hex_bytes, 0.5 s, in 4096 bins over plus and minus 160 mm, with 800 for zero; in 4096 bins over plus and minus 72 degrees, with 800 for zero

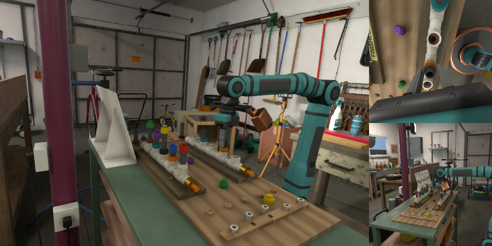R 177 260 838, 0 100 0, 62 0 78, 36. Camera 376, 1 22 98, 100 -6 0

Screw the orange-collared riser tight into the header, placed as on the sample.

8007F88007FD803C72D26
